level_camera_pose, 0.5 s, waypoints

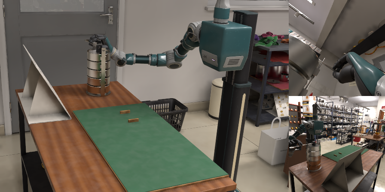R -272 480 2148, -89 -4 -45, 4 -100 1, 0, tips 15 39 124, 24 53 125, 6 53 123, -10 43 56, -22 42 51. Base. Camera 737, 2 34 94, 100 -5 0
R432620787411496455504400501000t500500500i500500500m500500500r500500500l500500500 B500500500

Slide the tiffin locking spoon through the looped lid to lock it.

R437620778411495454504400502000t499509497i499496498m499495497r500499500
